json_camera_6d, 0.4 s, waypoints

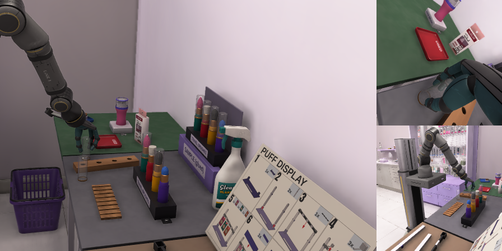R -341 73 1511, -9 94 32, 62 -20 76, 25, tips 13 19 105, 17 56 105, 3 57 105. Base. Camera 623, 9 -94 -32
{"arm": {"position": [-0.341, 0.073, 1.511], "rotation": [-0.779, -0.264, 0.569, 0.622, -0.200, 0.758], "gripper": 0.025, "thumb": [0.013, 0.019, 0.105], "index": [0.017, 0.056, 0.105], "middle": [0.003, 0.057, 0.105]}, "base": [0.000, 0.000, 0.000]}

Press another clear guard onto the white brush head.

{"arm": {"position": [-0.338, 0.062, 1.506], "rotation": [-0.773, -0.265, 0.576, 0.628, -0.197, 0.753], "gripper": 0.008, "thumb": [0.013, 0.028, 0.103], "index": [0.018, 0.053, 0.104], "middle": [0.003, 0.053, 0.105]}, "base": [0.000, 0.000, 0.000]}
